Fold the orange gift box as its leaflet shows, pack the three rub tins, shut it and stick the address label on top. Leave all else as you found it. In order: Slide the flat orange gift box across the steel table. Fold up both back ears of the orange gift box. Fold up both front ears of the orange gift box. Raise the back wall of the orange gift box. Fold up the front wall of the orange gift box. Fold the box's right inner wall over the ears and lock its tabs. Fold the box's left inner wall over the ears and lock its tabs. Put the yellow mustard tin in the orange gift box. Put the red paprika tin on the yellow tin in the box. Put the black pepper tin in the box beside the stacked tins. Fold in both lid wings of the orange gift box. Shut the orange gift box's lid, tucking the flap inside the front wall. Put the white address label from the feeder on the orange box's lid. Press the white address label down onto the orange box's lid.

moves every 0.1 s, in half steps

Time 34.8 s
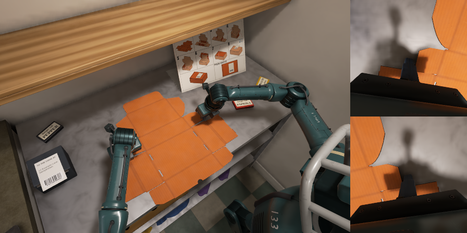C552 R541689397489596525586496552000e622642390 L458689346482596522584503554000e473645260

R484498489 L519498511
R484492491 L518492510
R484480491 L516480511
R481468489 L520470514
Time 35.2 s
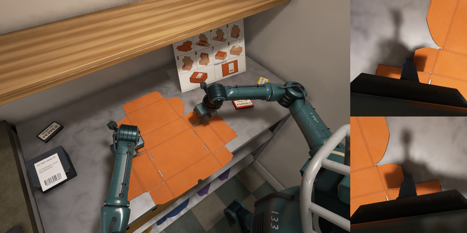C552 R539687396490596526586496551000e619641389 L460687347482596521584504554000e474644261

R473460483497498505500e482480495 L526462518503502495500
R464454478494496508500e480478494 L536456525506504492500
R450458470491494516500e476484493 L550458533509506487500
R439470465489494519500 L557470537511506481500
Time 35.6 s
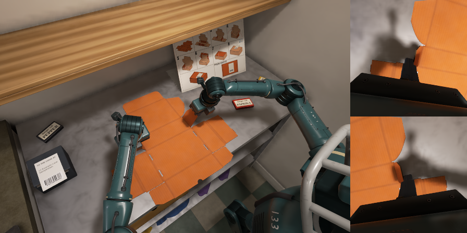C552 R532677392483596522584502553000e615637388 L467678351487596525585498552000e475641264

R434488462485494521500 L564488542513506477500
R434506462486492524500 L564506542513508477500
R442528465488494521500 L560526537512508479500
R448544469490494518500 L550542533510506482500e503528509
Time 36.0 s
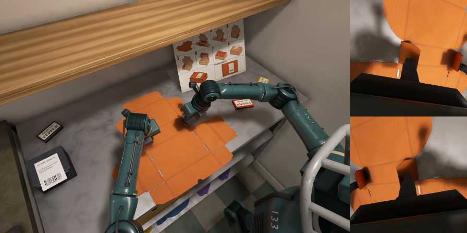C552 R519678384468594512580521556000e610641387 L480679360504594534586480546000e476645268

R463550477493496510500 L537548523508504488500
R477544484497498505500 L526544515
R488530492 L513530506
R495516497 L506516502
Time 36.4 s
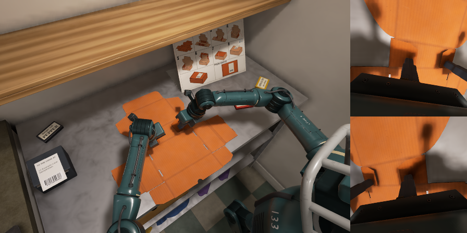C552 R513686380463593508578526557000e607646386 L486687363509592537586474544000e477649269

R500504500 L500504500
R505494503 L495494497
R523470513501500498500 L479470485497500501500
R543446525503502495500e533466508 L459446472497498505500
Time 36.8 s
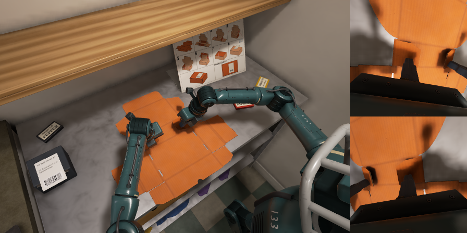C552 R516682382464593509578525557000e609645387 L483683361508593536586475544000e476648268

R566448528507504490500e546464510 L447450454494496508500
R583468521506504487500e555476512 L444470437492496512500
R589492494507504486500e556484510 L464492419491496513500
R590506465507504486500 L490504406493496514500
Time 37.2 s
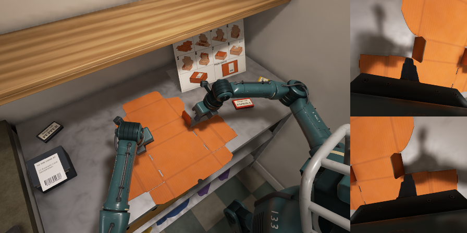C552 R534677383472595515582515556000e620639389 L474678347499595531586485548000e473644259

R590512443507506486500 L510514395491494513500e481496409
R586512433507506486500 L521514393491494513500
R586514428507504486500 L526514392491496513500
R583514429507504486500e522486500 L525514393491496513500
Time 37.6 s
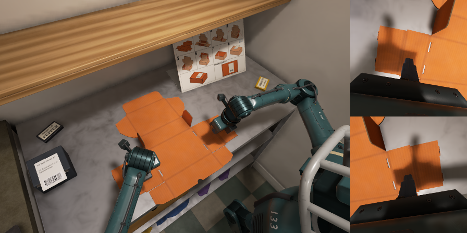C552 R552680369482596521584504553000e628639390 L478681324488596526586497552000e470644240

R578518433506504487500 L526520399492496509500
R569524436505504489500 L527526409493498507500
R550534449 L522534433495498504500
R529536469 L515536461
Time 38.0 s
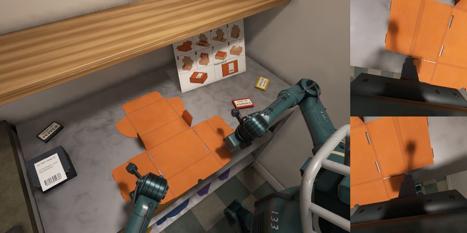C552 R565686358488596525586497552000e630638390 L483686307483596522584503554000e470645225

R514530487 L507530483497500501500
R505520496501500498500 L501520496
R501510498
R498504499
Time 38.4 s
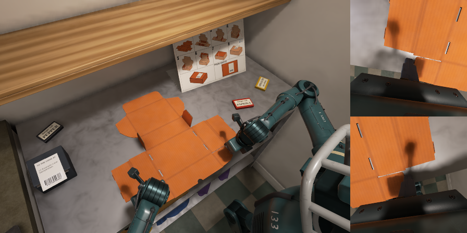C552 R566689357489596526586496552000e630640390 L483689306482596521584504553000e471646223

L502506501
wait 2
R496500499 L505504503
R493500500499498502500 L507504507
R490500498 L512504511501498498500
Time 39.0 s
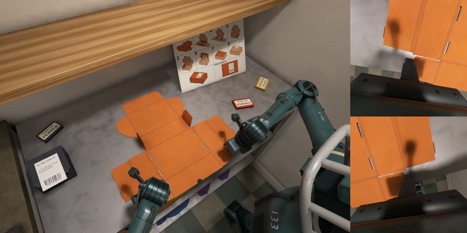C552 R565689356489596525585496552000e630640390 L484689306482596521584504554000e470646223

R491498496 L515502513
R491492496 L514498512
R489484495 L515492510
R487472491 L515478510
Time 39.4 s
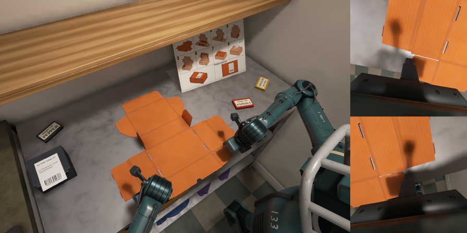C552 R565688357490596526585495552000e628639390 L484689307481596520583505555000e470646225

R484462489498498503500 L518466513
R477458487 L523458516
R479460488 L523458516
R495476497 L510472507
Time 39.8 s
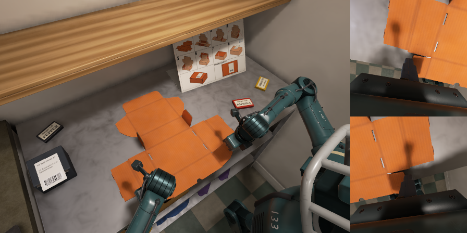C552 R562679355490596526585495552000e625635389 L487680308481596521584505555000e470643229

R515496510 L493490495
R526522515 L477514487
R526542515e539516503 L473534483
R516550509e527520504 L481548489
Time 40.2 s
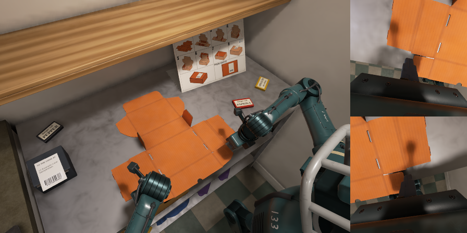C552 R566683357489596525585497552000e632637390 L483683306482596521584503554000e470645224

R502542501 L495548497e502508487
R492526494 L508532503e499506502
R485506490 L513508509e498504513
R484494489 L518498510e497500518
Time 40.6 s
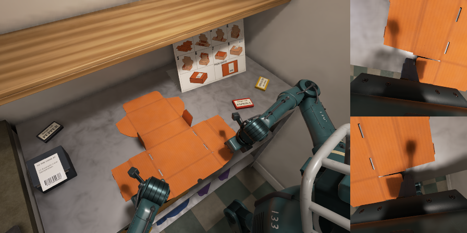C552 R565689357488596525585497553000e630639390 L484689306482596521584503554000e470646224

R486488493 L515490510e499492516
R484476491 L516480511
R481464489 L518470513
R470454484495498507500 L526460518503502495500
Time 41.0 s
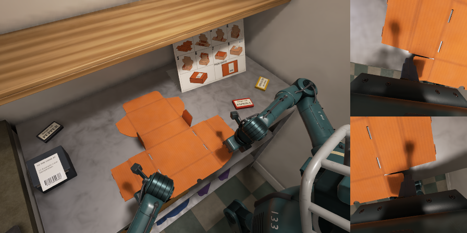C552 R563684355489596525585496552000e626637389 L486685308481596521584504555000e470644227

R460454477494496513500 L536454525507504490500
R447462468490494518500 L550460533509506484500
R439474462486494520500 L559470538511506481500
R435496460484494523500 L565490543513508477500
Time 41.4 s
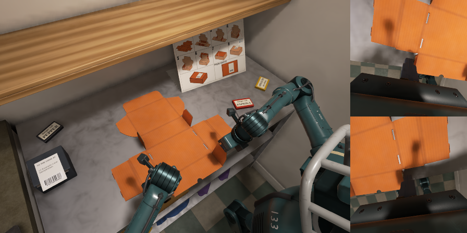C552 R553676349478596518583509555000e620634388 L496676314492596527585493551000e470642233

R437516461486492524500 L565510543516508477500
R443534466489492519500 L557532537514506480500
R454546471493496514500 L547546530511506484500
R472546481494498508500 L532548520507504490500
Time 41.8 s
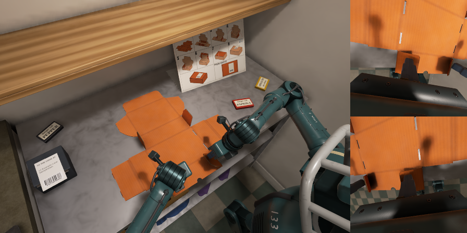C552 R541682342464593509578525557000e614641388 L508682322507593536586476546000e469647237

R484538489e490514498 L521540512
R492524494e492506497 L513526506e503506507
R498508499 L505512503
R505492503 L498498499
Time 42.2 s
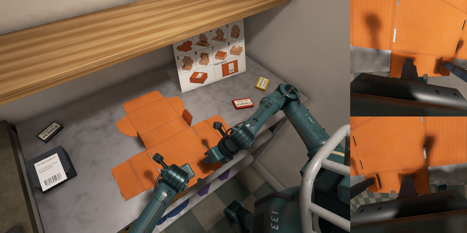C552 R539687340463593508578526557000e613643388 L511687323508592537586474545000e469649239

R515476510501500498500 L490484493
R535454524502502497500 L469460481496498502500
R554444535505502493500 L450444470495498507500
R563456549506502492500 L433452463494498508500
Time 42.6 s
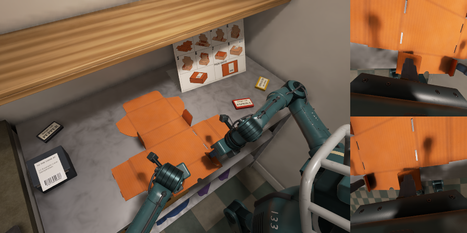C552 R545679345465593510579524557000e620639389 L505680320506593536586477546000e469646234

R558478557504502491510 L423468466494496508510
R524496563501502491507 L427478500494496508509
R487502564500502493518 L435480540494498508515
R459508549498502489500 L447480573493498510500e499480575
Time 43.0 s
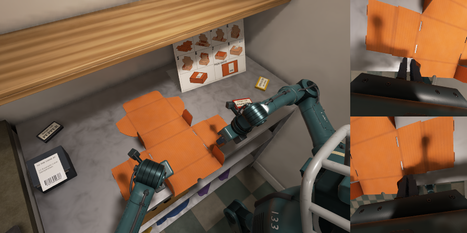C552 R551676357470595511580518557005e630639390 L490674320500595532586483548014e470644233

R445510530495502487529 L456476591494496513515e506468597
R439512511494502484500 L462474600494496513500
R437514500494502484525e418492485 L464476601494496513515
R435514492494500484500e419492480 L462484600494496513500
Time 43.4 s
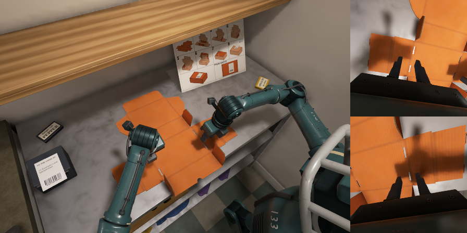C552 R540678361480598508583512555036e615639388 L482669337493596527586491551033e472637254

R438516488494500484522e418494475 L459492601495496511500
R439520487494502484500 L464500587496496509500
R440520485493502485520 L472500568
R448528491495502487500 L483502539
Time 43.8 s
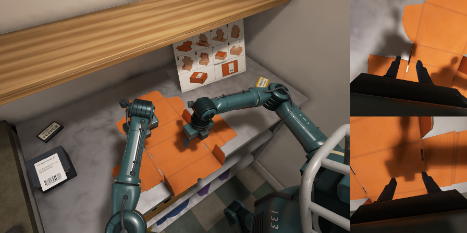C552 R525682358494600502584504554072e598638382 L474668358486596523584499554042e480635273

R458534498495502489500 L492502519501500503500
R473538501497500493500
R487536501
R496528499500500500500
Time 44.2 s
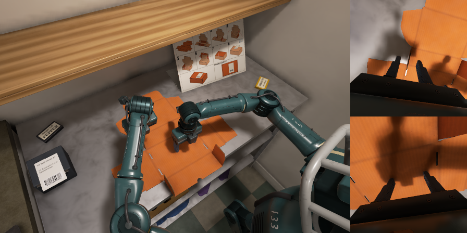C552 R518689358500600500585500553076e590642378 L473668360485596523584500554042e481634275

R500526500
R500526500
hold
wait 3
L495502504
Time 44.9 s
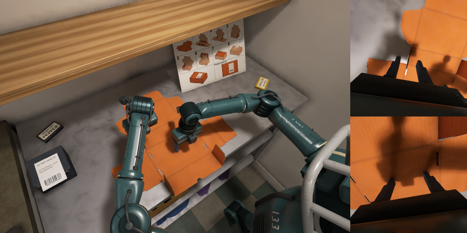C552 R518689358499600500585501553076e591642378 L473668360485596523584500554042e481635275

hold
L496504502
hold
hold
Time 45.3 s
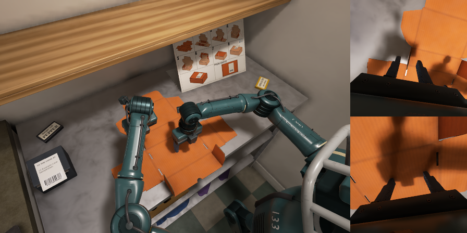C552 R518689358499600500585501553076e591642378 L472668360485596523584500554042e481635275

R500522500
R500518500
R500514500
R501510498 L500500500
R506508492 L506500492
R511508484 L509500484
R515508479 L511500481
